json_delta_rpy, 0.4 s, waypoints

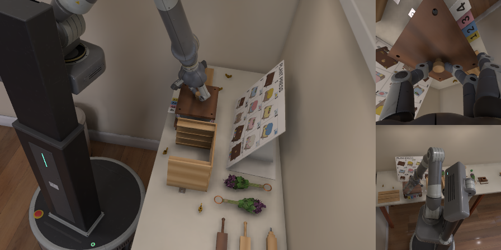R 325 -407 138, 32 -15 -94, 46 89 2, 23, tips 0 -23 175, 30 98 175, 0 23 178, -30 95 176. Base. Camera -655 -749 1006, 65 25 -71, 43 -90 9

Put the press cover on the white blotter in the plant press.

{"arm": {"position": {"x": -0.7, "y": 0.5, "z": -11.2}, "rotation": {"roll": -0.2, "pitch": 0.0, "yaw": -0.1}, "grip": 0.05, "thumb": {"thumb_x": 0.0, "thumb_y": 22.3, "thumb_z": -8.7}, "index": {"index_x": 0.0, "index_y": -0.1, "index_z": 0.0}, "middle": {"middle_x": 0.0, "middle_y": -34.2, "middle_z": -15.2}, "ring": {"ring_x": 0.0, "ring_y": -0.1, "ring_z": 0.1}}}
